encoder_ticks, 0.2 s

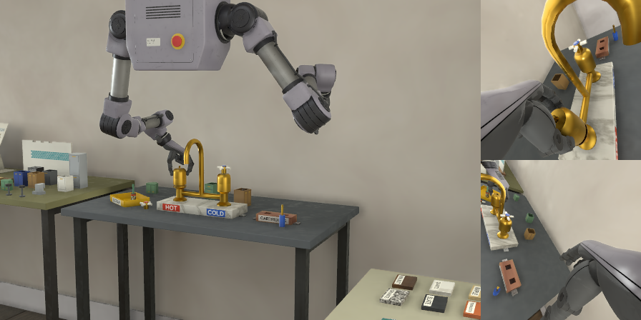R joints -8 38 133 45 -79 -4, 409 -305 358, 0 0 -100, 85 53 0, 96, tips 15 -12 123, 26 105 124, 5 106 125, -16 106 122, -40 102 103. L joints 1 15 94 43 -70 -51, 446 280 154, 0 0 -100, -66 75 0, 47, tips 15 -15 124, 23 -76 125, 5 -77 125, -12 -43 56, -28 -40 51. Torso joints 713. Base. Camera -1669 -1038 561, 89 44 -14, 44 -90 0
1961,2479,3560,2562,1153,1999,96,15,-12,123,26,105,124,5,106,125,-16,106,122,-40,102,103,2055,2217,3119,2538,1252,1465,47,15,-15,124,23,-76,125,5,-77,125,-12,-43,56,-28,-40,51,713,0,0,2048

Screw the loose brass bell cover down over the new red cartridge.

1963,2477,3559,2562,1151,1998,96,15,-12,123,26,105,124,5,106,125,-16,106,122,-40,102,103,2093,2226,3069,2594,1194,1340,33,17,-41,118,22,-63,122,5,-64,121,-12,-43,56,-27,-40,51,713,0,0,2048
